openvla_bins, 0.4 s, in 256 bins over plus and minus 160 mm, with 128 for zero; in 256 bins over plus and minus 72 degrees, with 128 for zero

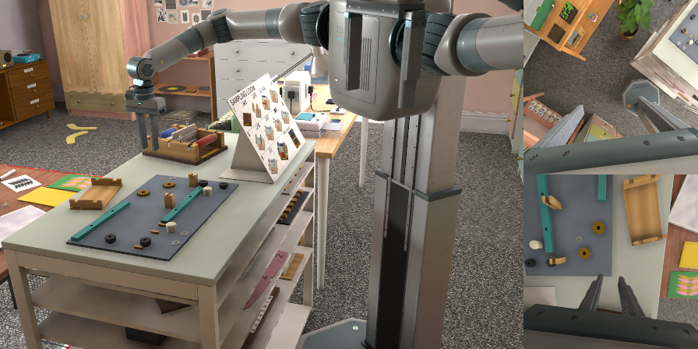R -374 -97 1767, 2 92 39, -89 -15 42, 35. L 187 -135 851, 2 92 38, -45 -33 83, 128. Base. Camera 698, -2 -92 -38

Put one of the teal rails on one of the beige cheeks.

107 161 61 127 126 127 70 128 128 128 128 128 128 255 128 128 128
